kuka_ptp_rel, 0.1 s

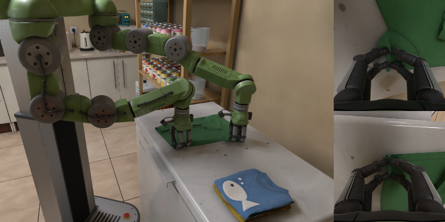R joints -31 -4 67 45 130 136 29, 467 45 12, -1 2 -100, -66 75 3, 0, tips 19 -10 144, 18 6 142, -18 8 143, -18 -7 143. L joints -4 88 -17 0 154 85 81, 697 159 13, 0 3 -100, -19 98 3, 0, tips 19 8 143, 18 -7 143, -18 -8 143, -18 7 143. Torso joints 685. Base. Camera 631 -796 560, -23 88 -42, 96 26 1

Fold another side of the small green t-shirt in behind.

R: SET_thumb({thumb_x 0.0, thumb_y 1.2, thumb_z -0.4})
L: SET_middle({middle_x 0.0, middle_y 1.5, middle_z -0.6})
